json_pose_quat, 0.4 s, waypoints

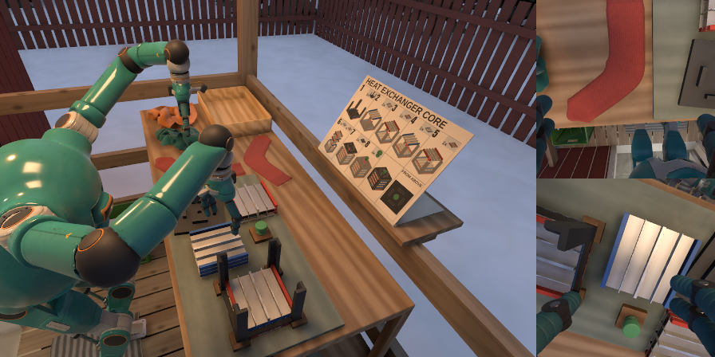R 496 -233 186, 1 -1 -100, -49 87 -1, 81, tips 0 -50 145, 12 48 147, -12 48 147. L 439 207 245, 0 0 -100, 0 -100 0, 126, tips 0 75 145, 12 -74 147, -12 -74 147. Camera 436 -808 770, 23 75 -61, 96 -26 4
{"right": {"position": [0.496, -0.233, 0.186], "rotation": [0.004, -0.254, 0.967, -0.004], "gripper": 0.081, "thumb": [0.000, -0.050, 0.145], "index": [0.012, 0.048, 0.147], "middle": [-0.012, 0.048, 0.147]}, "left": {"position": [0.439, 0.207, 0.245], "rotation": [0.000, 1.000, 0.000, 0.000], "gripper": 0.126, "thumb": [0.000, 0.075, 0.145], "index": [0.012, -0.074, 0.147], "middle": [-0.012, -0.074, 0.147]}}

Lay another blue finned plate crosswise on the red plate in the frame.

{"right": {"position": [0.482, -0.196, 0.105], "rotation": [0.002, -0.104, 0.995, -0.003], "index": [0.012, 0.049, 0.147], "middle": [-0.012, 0.049, 0.147]}, "left": {"position": [0.439, 0.207, 0.244]}}
